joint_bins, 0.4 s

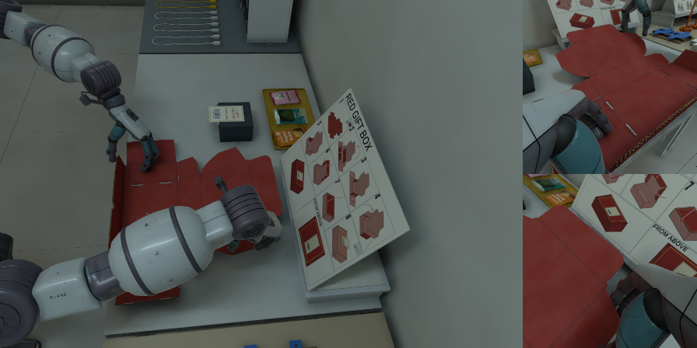R joints 74 16 -31 60 42 -84 1, 890 -154 83, -34 3 -94, 89 33 -31, 52, tips 22 22 153, 30 94 154, 6 94 154. L joints 44 58 -43 116 62 -53 37, 569 182 33, -25 -38 -89, -95 27 15, 75, tips 22 -9 153, 30 -106 154, 7 -103 152. Torso joints 492. Base. Camera 799 -627 953, 14 62 -77, 99 -13 8

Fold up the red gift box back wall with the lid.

124 137 133 164 132 103 142 112 128 128 128 128 128 128 128 128 128 128 128 128 127 128 129 127 167 128 128 128 128 128 128 128 126 129 128 128 128 128
